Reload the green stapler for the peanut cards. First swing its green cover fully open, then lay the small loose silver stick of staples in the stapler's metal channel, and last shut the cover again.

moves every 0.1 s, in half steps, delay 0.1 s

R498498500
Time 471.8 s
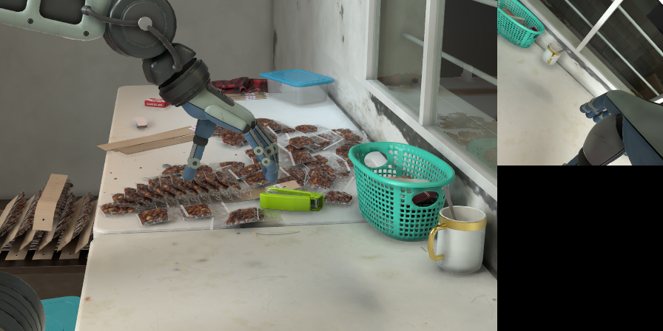C517 R495578498500600500599500511081t513490603i518589604m503590605r489590602l476588586e371514463

hold
Ri501500500r500491501l500498501
Rm501500500r500464495l502480506
Ri502500500m502500500r502447472l505455497
Rr502458456l506449473
Rr502482464l503470461
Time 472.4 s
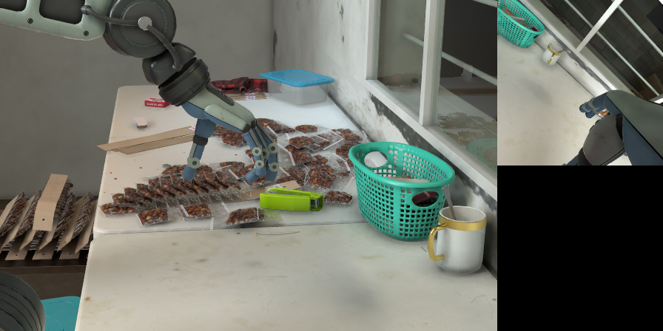C517 R495578498500600500599500511081t513490603i519589604m505590605r490541585l480552588e371514463

Rl502491469
Rl500500489
Rt500501500i500499500m500499500r500500496l500500496
R500500502t500505501i500492501m500495500
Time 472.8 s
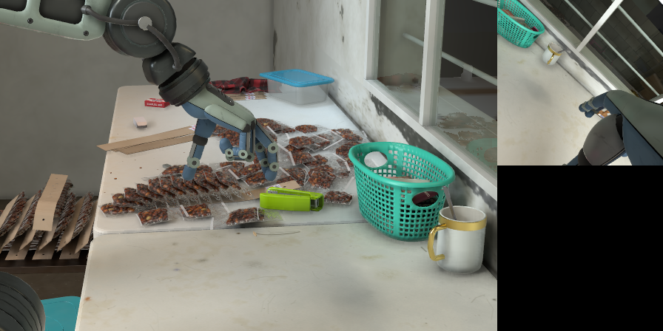C517 R495578498500600500599500511081t513489603i520589604m505590605r491533559l482532552e371514463

R499500504t500505501
R499500504t500508501i500493501m500495500
Ri500495500m500495500
Rt500505500i500496500m500495500
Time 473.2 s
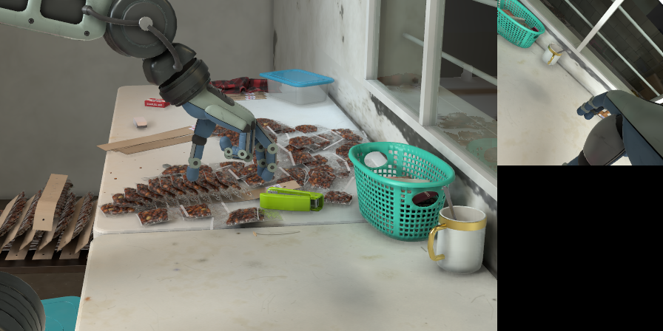C517 R495578499500600500599500511072t513497605i520580606m505584605r492533556l482533550e371514464

Rt500504500i500496500m500495500
Rt500504500i500496500m500495500
Rt500505500i500496500m500495500
Rt500505500i500496500m500495500
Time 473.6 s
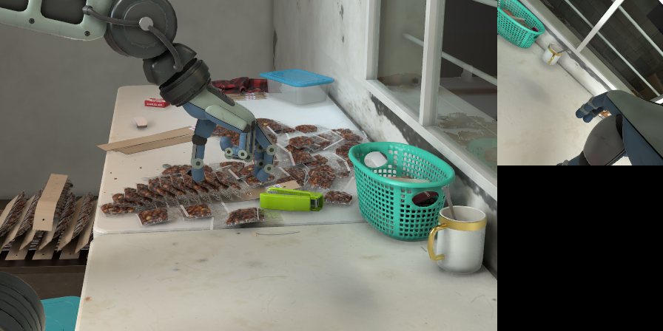C517 R495578499500600500599500511061t513502605i520574606m505577605r492533556l482533550e371514464

R498498500t500504500i500496500m500495500
Rt500504500i500496500m500495500
Rt500504500i500496500m500495500
Rt500504500i500495500m500495500
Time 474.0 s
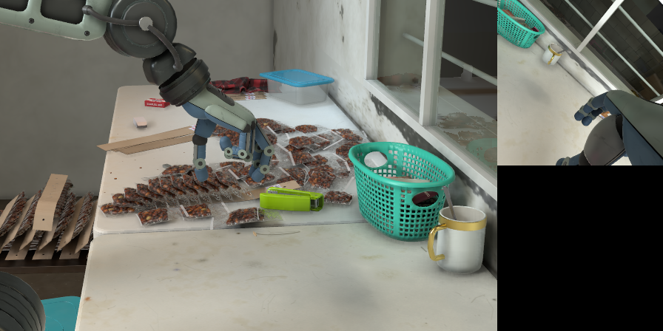C517 R495578499500600500599500511050t513508605i520569605m505571605r492533556l482533550e371514464

Rt500504500i500495500m500495500
Rt500504500i500495500m500495500
Rt500504500i500495500m500495500
Rt500504500i500494500m500495500
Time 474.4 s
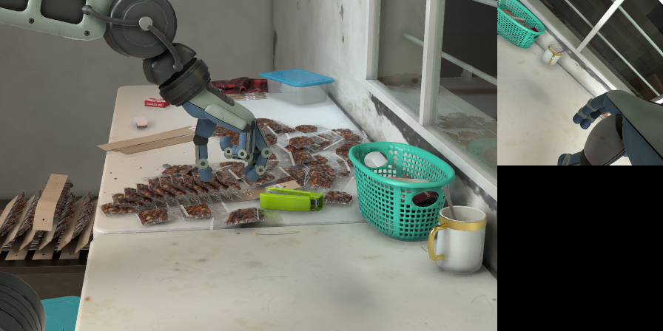C517 R495578499500600500599500511039t513512605i520563606m505565605r492533556l482533550e371514464

Rt500504500i500494500m500495500
R500498502t500504500i500494500m500495500
R504496507500498500500t500505500i500494500m500495500
R510494514500494500500t500505500i500494500m500495500
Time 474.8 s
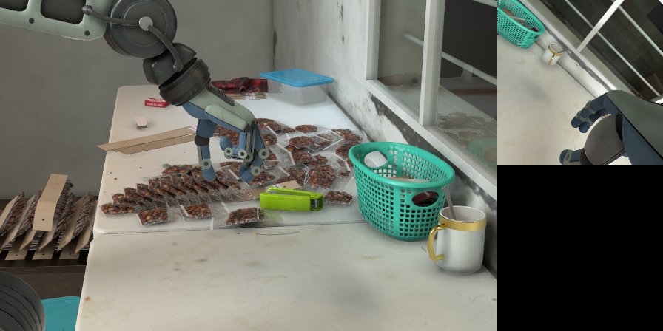C517 R496578499500600500599500511028t513517605i520556606m505558605r492533556l482533550e372514464

R515492521500490500500t500505500i500494500m500495500
R522490530500488500500t500505500i500494500m500495500
R529490540500484500500t500505500m500495500
R533490550502482501500t500505500m500495500e562476483
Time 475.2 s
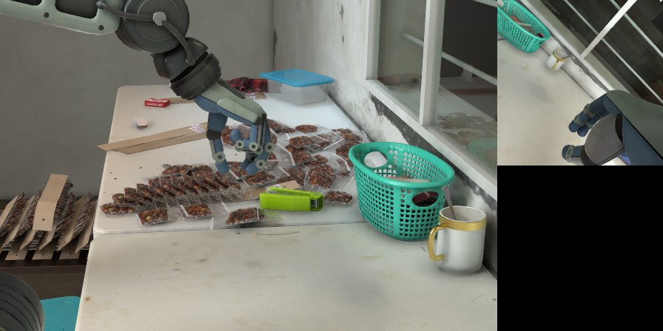C517 R500576505500600500598500519015t513523605i520548606m505552605r492533556l482533550e380510462

R537490557502480501500t500505500m500495500e572474482
R539490567502476500500t500506500e578476491
R542492576502474500500t500504499i500498499m500498499e586476497
R544496586500474502500t501514495i499493497m500493497r500501498l501500498e594478506
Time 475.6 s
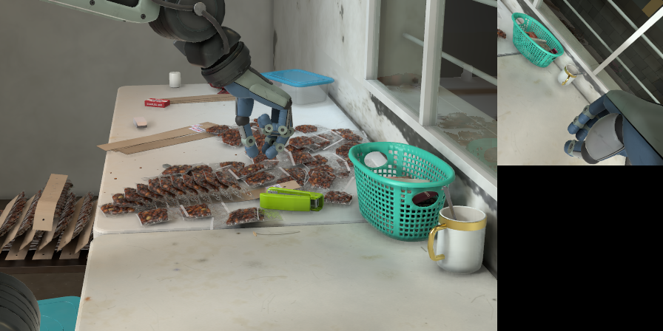C517 R508575518499600501594501535005t513529605i520547606m505547605r492533556l482533550e396505460

R544502596500472502500t499502500i501500500m501500500r500501500l501500500e602480514
R540506603502472500500i500502501m500502501e602486520
R536512613502472500500r500500501e604492528
R534518621502470500500i500501500
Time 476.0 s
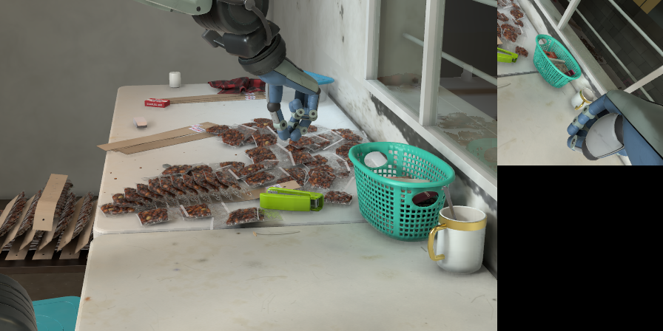C517 R518575539498600501584501554001t512533604i520546605m505546605r492534556l482533550e419502465

R527524627502470500500
R520532629502470500500
R514538632502470500500e592516566
R505542630502472500500e582522572
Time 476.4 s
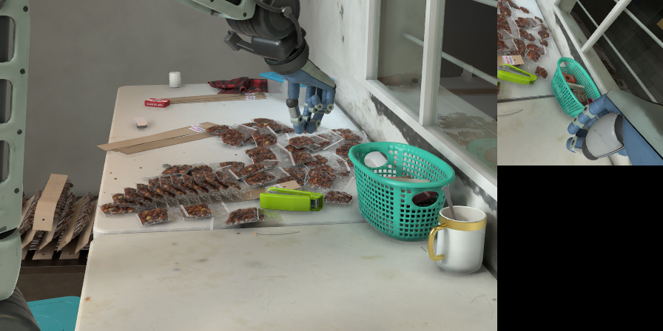C517 R523582567498600501570501571002t512532605i520546605m505547605r492534556l482533550e441503477

R496548633502472500500e575528578
R490552624502474500500e567532578
R482554620501476498500e557534579
R477556617501476498500e548538579
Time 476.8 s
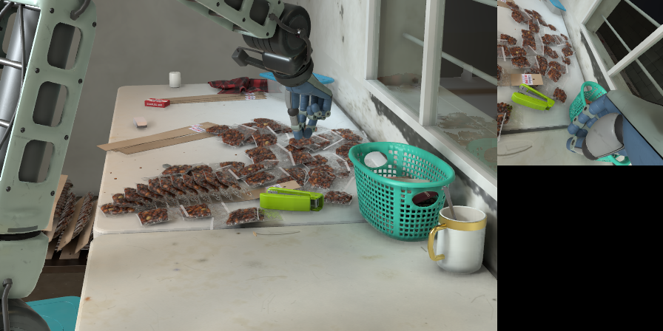C517 R523593595497600501554501584002t512532605i520546605m505547605r492534556l482533550e455510495

R473552606500478498500
R470552594500482498500
R469550584501484498500
R470544571502486500500e516532558
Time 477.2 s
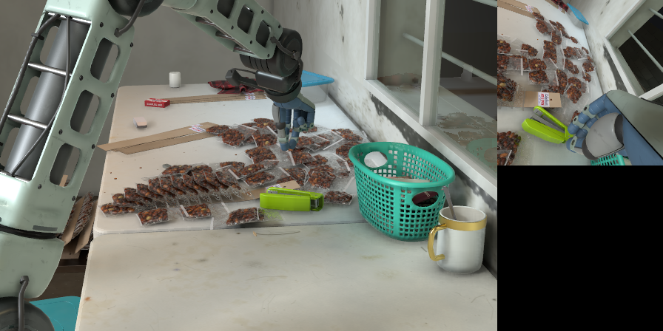C517 R517605618499600500541501591002t512532605i520546605m505547605r492534556l482533550e463518510

R471538559500488500500
R473530550500490498500
R481522533501492498500
R487514522
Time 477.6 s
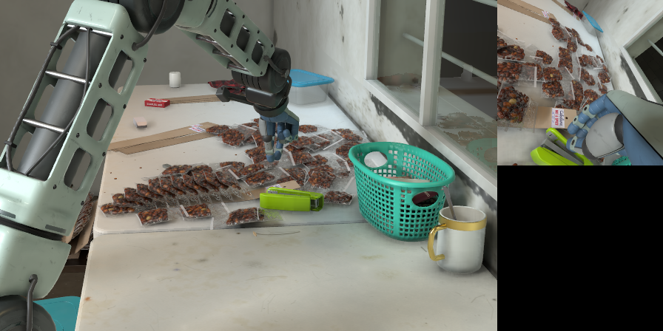C517 R512613630500600499533501594002t512532605i520546605m505547605r492534556l482533550e464524519

R494504510500498500500
R496500501
hold
hold
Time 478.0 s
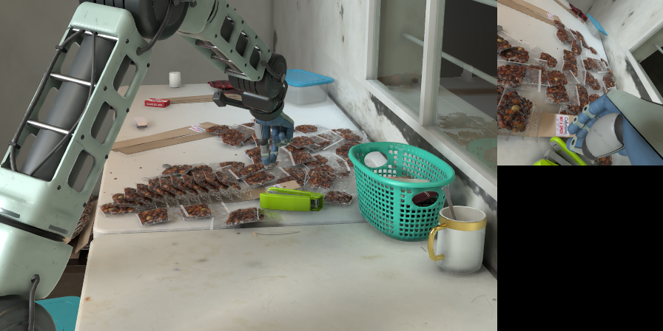C517 R510615632500600499531501595002t512532605i520546605m505547605r492534556l482533550e465525520

hold
hold
R500496498
hold
hold
R498496499
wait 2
R501504496
R502514493
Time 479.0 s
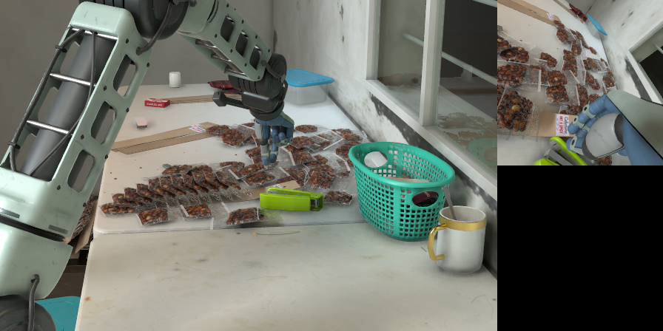C517 R510615632500600500531500595002t512532605i520546605m505547605r492534556l482533550e465525520

R506528492
R508540492
R506546492
R503546495502502500500
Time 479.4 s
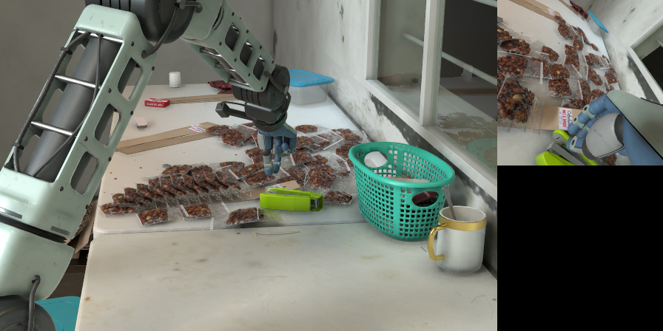C517 R512622630500600499531501595002t512532605i520546605m505547605r492534556l482533550e468527522

R500536498
R498522499
R498510499
R500506498
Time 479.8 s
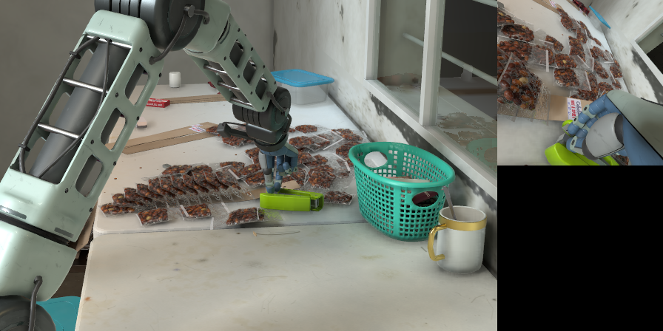C517 R512629630500600500532500595001t512533604i520546605m505546605r492534556l482533550e469529523

Rt500499500
hold
Rm501503501
Rt500498500
Rt500498501m501504502
R503502495t500497501
R509502494
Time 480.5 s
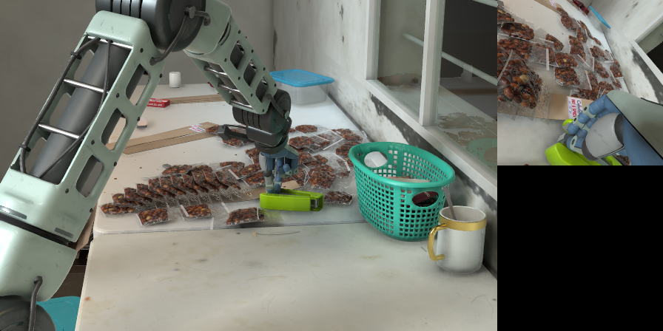C517 R513630630500600501532499595000t513533604i520546605m506545604r492534556l482533550e470529523

R517502487m500504502
R523502484m500505502
R527502483t499496501
R527502483m500505502
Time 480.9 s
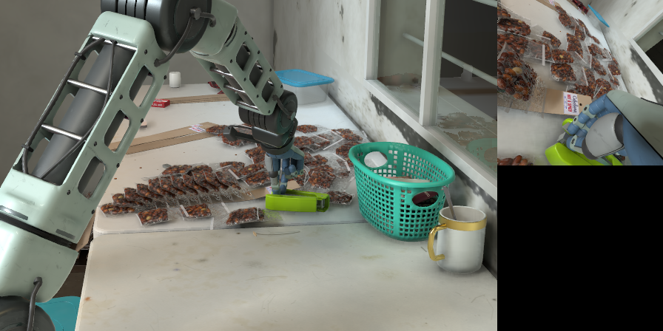C517 R517630628500600501532499595000t513534604i520546605m506546605r492534556l482533550e473529521

R521502486
R514502490t499495501
Rm500505503
hold
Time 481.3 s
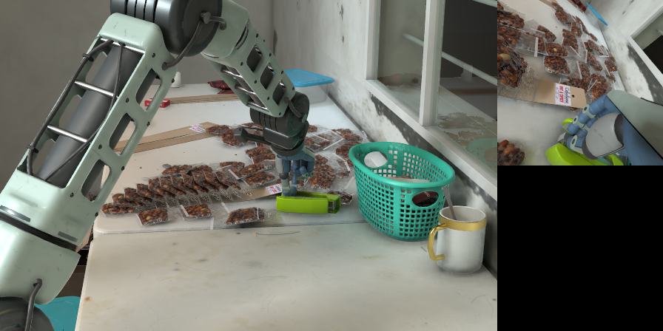C517 R521630626500600501532499595000t512533604i520546605m505546605r492534556l482533550e475529520

Rt500494501
hold
Rt500490501i500505500m499510502
R501504496t500479501i500513500m499520501
R501504494t500472500i500516500m498527500
R498504492t500471500i500513500m499528500
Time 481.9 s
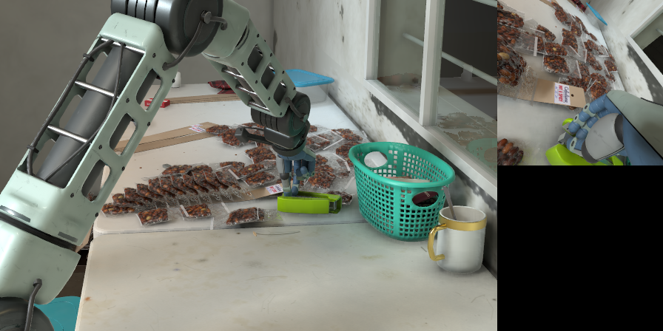C517 R521630626500600501532499595013t512528603i520554605m505552604r492534556l482533550e475529519

R496504491t501476499m499521499
R496502491i500502500
R496502491t500507500i500496500m501499500r500500499l500500499
R495502489t500515501i500494500m501492501r500500498l500500498
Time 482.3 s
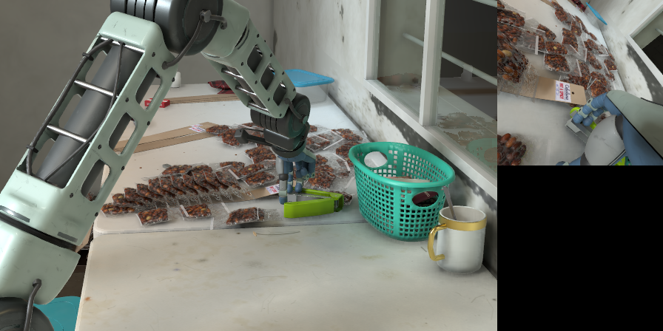C517 R520630624500600501532499595057t513501603i520565605m504575604r492534556l482533550e475528518

R493500489t500516500m501489500r500500498
R493502489t500511500i499495500m501492500r500500498
R494502491t500502500i499499500m501497500l500501499
R495502489t500504500i500498500m500496500
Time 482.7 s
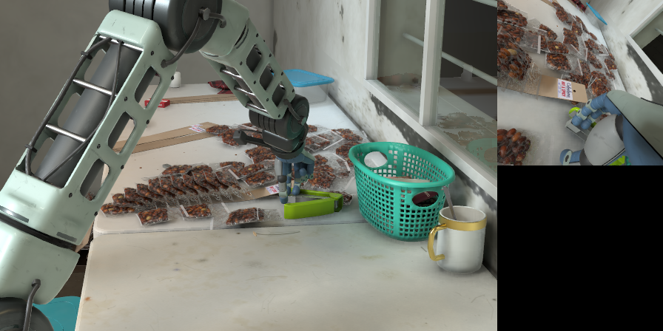C517 R520630622500600501532499595032t513518604i520561605m505564604r492534553l482533548e475528517

R495498489t500497500i500503500m500500501r500500502l500500502
R496488491i501503500r500500502
R496476493498498499500i500504500
R502470493496488491500i500501500r500500501
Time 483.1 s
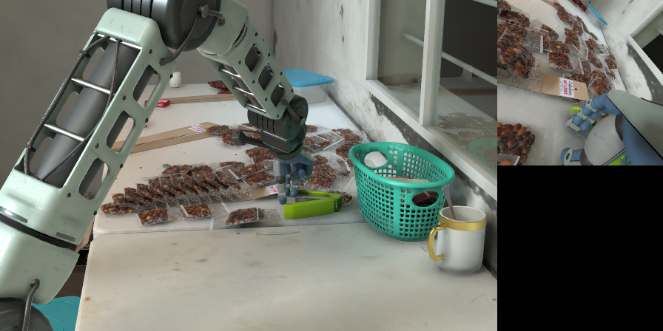C517 R519629621500600500532500595035t513516604i520564605m505563605r492534555l482533550e474526515

R506472490494478483500
R509480487492472475500i500499500
R511488485491466471500
R510494483490462469500
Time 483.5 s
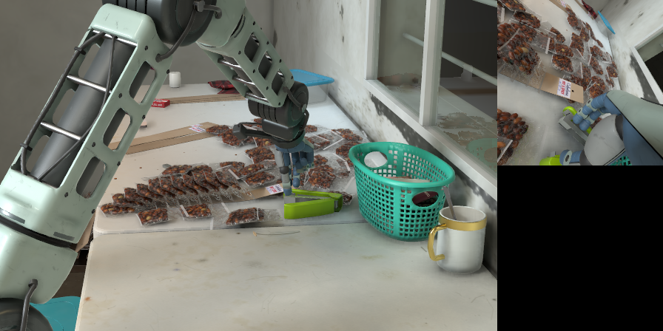C517 R521624619514599496515501599036t513515604i520564605m505564606r492534556l482533550e473524513

R514496480490460467500
R512496483488460468500
R514498480488462468500
R510498481490462469500
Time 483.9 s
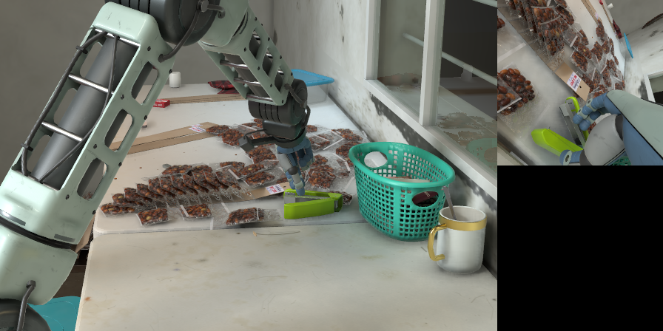C517 R525623615538592496487509599036t513515604i520564605m505564606r492534556l482533550e475524509

R512496483491466471500
R507496488493474479500
R504496491496484484500
R501498496498492492500
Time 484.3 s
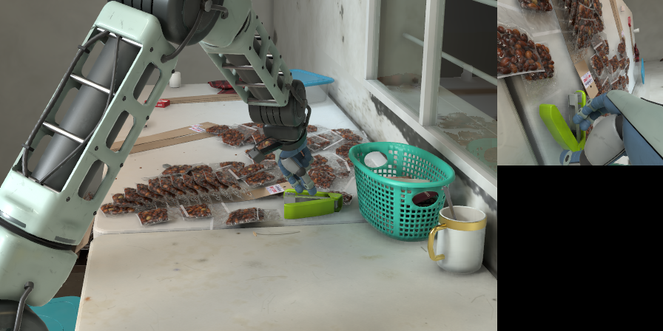C517 R528623612555583502468519593036t513515604i520564605m505564606r492534556l482533550e476523507

hold
hold
R498496499
R498498499500502500500
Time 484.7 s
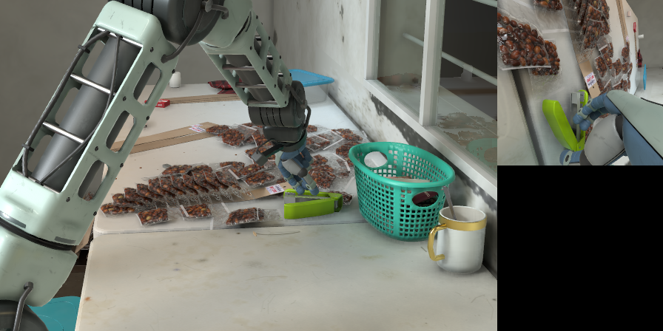C517 R528623612557582502466521592036t513515604i520564605m505564606r492534556l482533550e476523507

R497504503500510500500
R494510510500516500500
R493518512500522500500
R493526512500524500500
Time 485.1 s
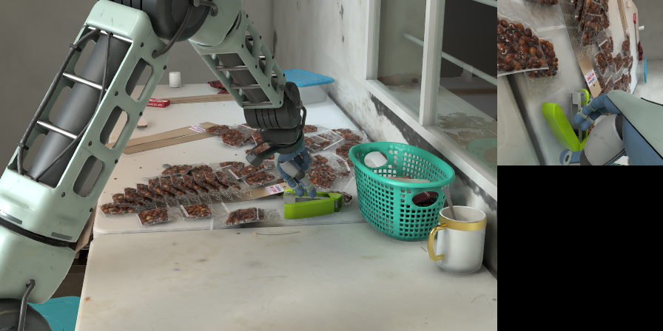C517 R528626613556582496476521595036t513515604i520564605m505564606r492534556l482533550e470523513

R494528510500516500500
R497526503
R500520498
R498512499
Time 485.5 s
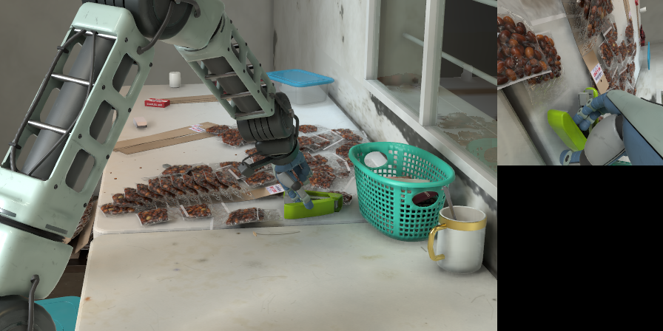C517 R527632614556583492483521596036t513515604i520564605m505564606r492534556l482533550e466525520

R498504499
hold
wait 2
Rt500504501i500495500m500494500
hold
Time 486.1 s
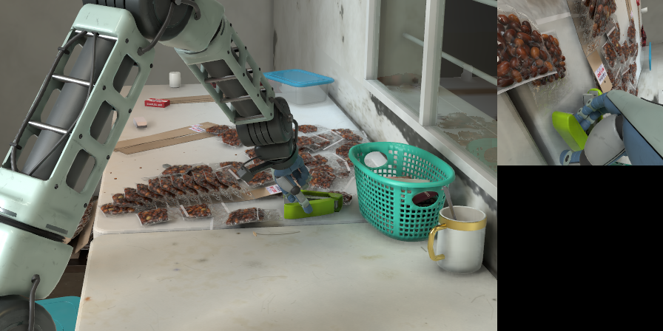C517 R527633614556582492483521596036t513515604i520563605m505563606r492534556l482533550e466525520

Rt500504500i500495500m500494499
Rt500505500i500495500m500494500
Rt500505500i500496500m500495500
Ri500495500m500495500
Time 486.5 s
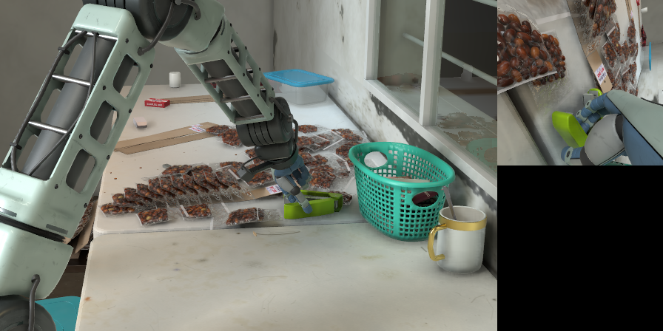C517 R527633614556582492483521596022t513521605i520556605m505555605r492534556l482533550e466525520

Rt499504500i500495500m500494500
Rt499505500i500495500m500494500
Rt500505500i500495500m500494500
Rt500500499
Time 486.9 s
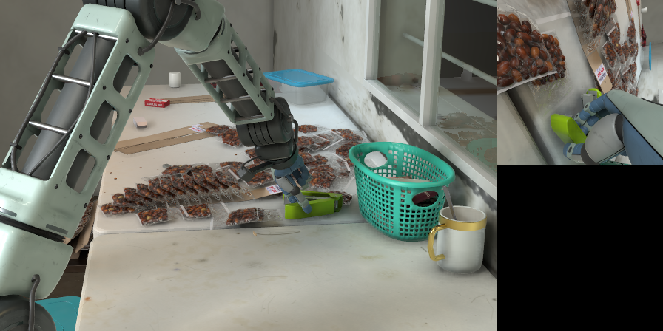C517 R527633614556582492483521596014t512525605i520551606m506550606r492534556l482533550e466525520

Rt502518494i499493497m499491495r500500499l500500499
Rt504534483i497486493m499485490r500500497l501500498
Rt507544474i496480490m498480487
Ri497479490r500500498l501500498
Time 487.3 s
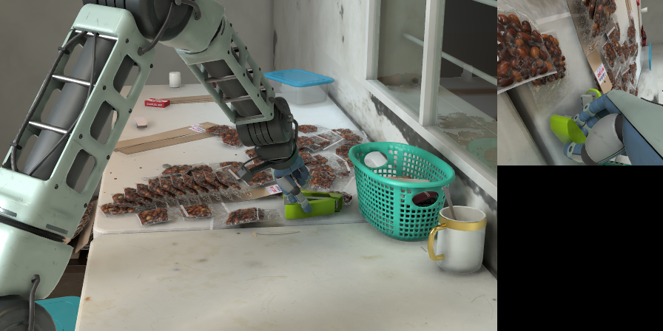C517 R527633614556583492483521596011t512526604i519551605m503548605r492534554l482533549e466525520

Rt507541475i497478489m500481488r500500498l500500498
R500498498500502498500r500500498
Rt505539476i497476488r500500498l500500498
hold
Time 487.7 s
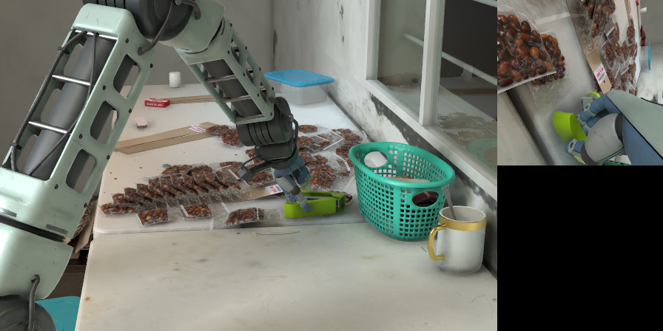C517 R527632614556582492484520597010t513528604i519552606m506548605r492534551l482533547e465525521

Rr500500498l501501498
hold
hold
Ri496477488r500501498l500500499
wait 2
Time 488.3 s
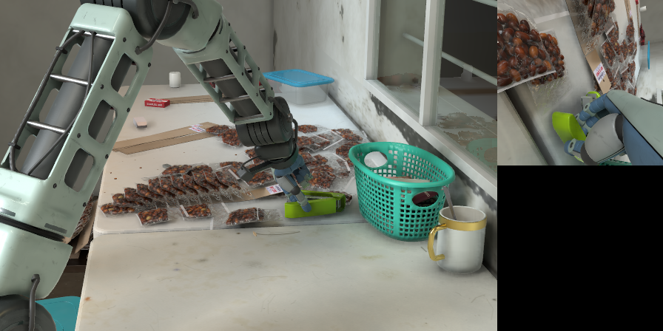C517 R527632614556582492484520597010t514527604i520551606m506548605r492534548l482534544e465525521

R498496500
R498488500
R496472499
R493454496
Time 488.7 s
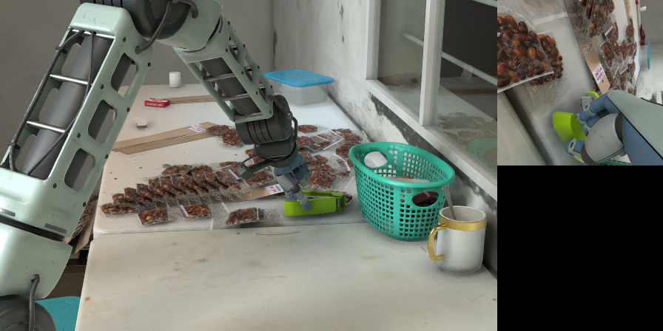C517 R527630614556582492484520597009t512529604i520551606m506549606r492534548l482534544e465524520

R485442491
R481434488t507537478m498477486r499501499l500501499
R477442489
R481458490
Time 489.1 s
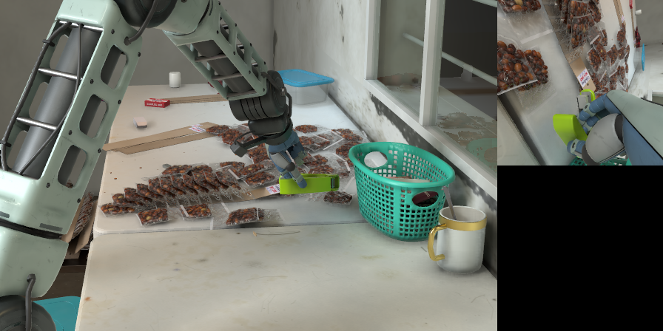C517 R523618612556582492484521596009t511529603i520551605m505550606r491535547l482535543e461519513

R488474493
hold
hold
hold
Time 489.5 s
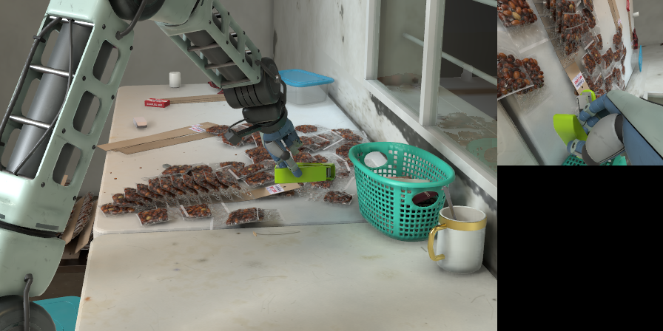C517 R522615612556582492484521596009t511529603i520551605m505550606r491535547l482535543e459518511

hold
R498496500
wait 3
R496492493501504506500
R496484483501508514500
R496472466501514529500t509536478i496477488m499476485r500501500
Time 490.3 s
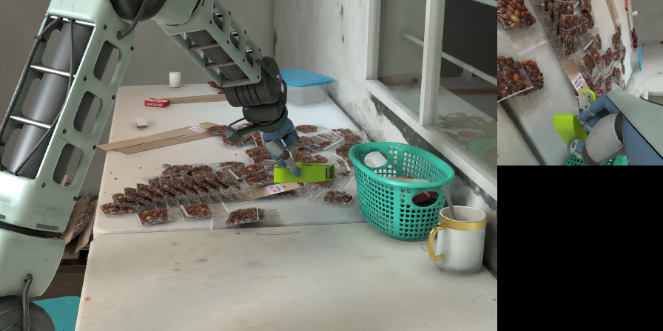C517 R522614610552585490486520597009t511529603i520551605m505550606r491535547l482535543e461517509

R495462454501520539500e523488451
R495456446501526545500
R492456444500528549500
R494458442500528551500
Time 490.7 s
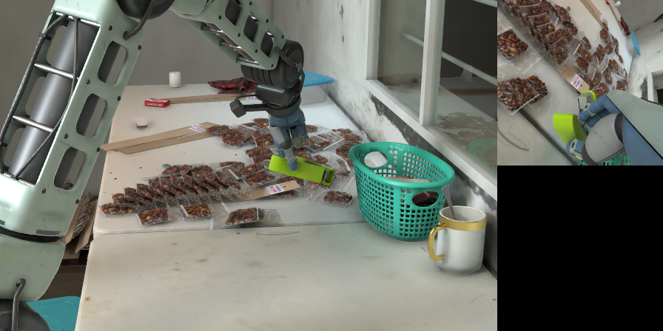C517 R520606599520597484498517599009t511529603i520551605m505550606r491536547l482535543e465515498

R494464442502528551500
R496470441501528553500
R494476444501528553500
R495484448500528549500
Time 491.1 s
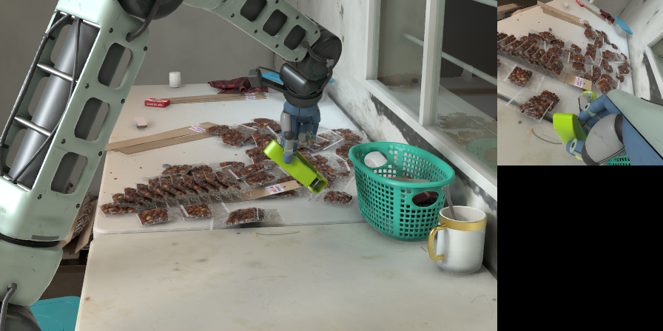C517 R517600587478596485511518598009t512529603i520551605m505550606r491536547l482535543e469514490

R495488448499528548500
R496494450501526547500
R495498448502526549500
R494500450500526549500i496476487
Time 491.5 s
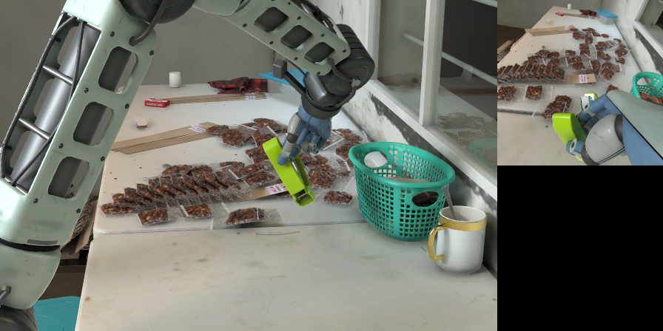C517 R515599576443582494524524594009t512529603i520551605m505549606r491536547l482535543e472514484

R494502450500526549500
R494502452501526547500
R493502456500524543500
R494502467499518531500
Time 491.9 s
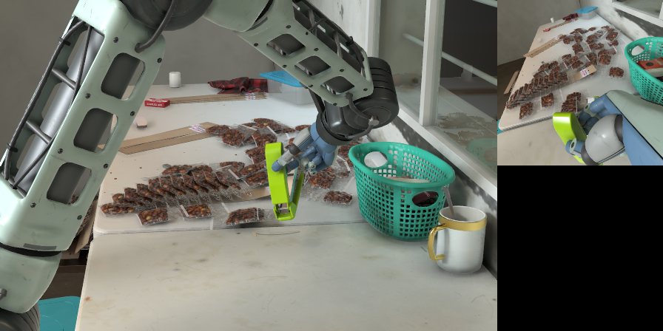C517 R513599566418557508531533589009t512529604i519551605m505549606r491536547l482535543e476515479

R497500478501512520500
R496498491
hold
hold
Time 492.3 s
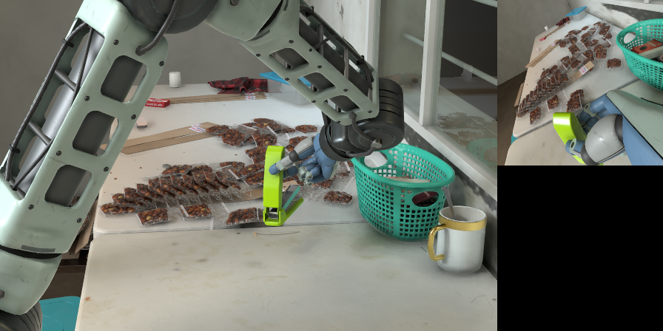C517 R513599564414549512533536587009t512529604i519551605m505549606r491536547l482535543e477515477

hold
hold
hold
hold
